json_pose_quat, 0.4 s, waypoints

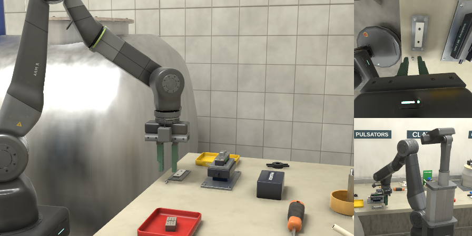R 446 137 42, 0 0 -100, 100 0 0, 24. Camera 661 -903 367, -18 97 -18, 98 18 0
{"arm": {"position": [0.446, 0.137, 0.042], "rotation": [0.002, 0.709, 0.706, 0.001], "gripper": 0.024}}

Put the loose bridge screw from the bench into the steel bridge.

{"arm": {"position": [0.444, 0.138, 0.013], "rotation": [0.002, 0.712, 0.702, 0.001]}}
